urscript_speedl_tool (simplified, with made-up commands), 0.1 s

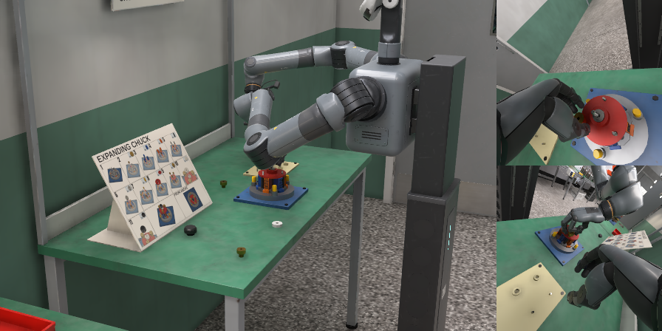R 28 641 2439, 1 100 0, -13 0 -99, 40, tips 17 18 124, 26 75 125, 6 75 125, -13 40 66. L 82 696 2219, -7 100 -3, -91 -8 -41, 32, tips 17 -23 124, 26 -71 125, 6 -71 125, -13 -40 67. Base. Camera 813, 0 31 95, 100 0 0

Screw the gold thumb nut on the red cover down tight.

right: speedl(in_tool([0.000, 0.000, 0.000, 0.00, 0.00, 0.00]), a=5)
right: rq_move(148)
right: set_thumb([0.000, 0.000, 0.000])
right: set_index([0.000, 0.000, 0.000])
right: set_middle([0.000, 0.000, 0.000])
right: set_ring([0.000, 0.000, 0.000])
left: speedl(in_tool([0.007, -0.007, -0.005, -0.17, 0.06, -0.69]), a=5)
left: rq_move(169)
left: set_thumb([0.000, 0.000, 0.000])
left: set_index([0.000, 0.000, 0.000])
left: set_middle([0.000, 0.000, 0.000])
left: set_ring([0.000, 0.000, 0.000])
set_base([0.000, 0.000, 0.00])
